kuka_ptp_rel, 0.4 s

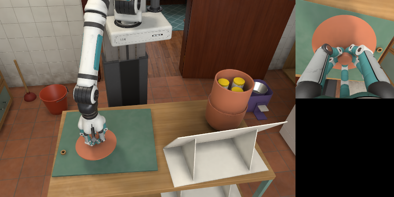R joints 27 53 87 0 40 118, 598 -269 112, 0 0 -100, -82 -58 0, 15, tips 0 -15 145, 14 -4 145, 9 13 146, -10 13 146, -15 -4 146. Torso joints 855. Base. Camera 1264 -246 922, -71 21 -67, 28 96 1

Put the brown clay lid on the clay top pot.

PTP_REL {A1 -7.63, A2 -9.07, A3 9.66, A4 -0.80, A5 -0.69, A6 -1.15}
GRIP(31.5)
